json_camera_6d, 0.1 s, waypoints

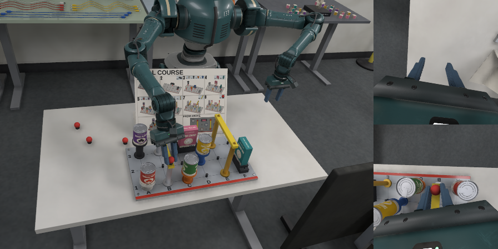R -57 124 1062, 10 93 35, -84 27 -47, 22. L 412 -125 1445, -12 75 65, -94 12 -31, 52. Base. Camera 934, 12 -75 -65
{"right": {"position": [-0.057, 0.124, 1.062], "rotation": [0.531, 0.246, -0.811, -0.841, 0.268, -0.470], "gripper": 0.022}, "left": {"position": [0.412, -0.125, 1.445], "rotation": [0.310, 0.656, -0.689, -0.943, 0.116, -0.313], "gripper": 0.052}, "base": [0.000, 0.000, 0.000]}

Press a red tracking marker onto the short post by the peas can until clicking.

{"right": {"position": [-0.057, 0.124, 1.062], "rotation": [0.531, 0.251, -0.809, -0.842, 0.265, -0.470], "gripper": 0.036}, "left": {"position": [0.411, -0.124, 1.446], "rotation": [0.311, 0.649, -0.694, -0.943, 0.120, -0.311], "gripper": 0.052}, "base": [0.000, 0.001, 0.000]}
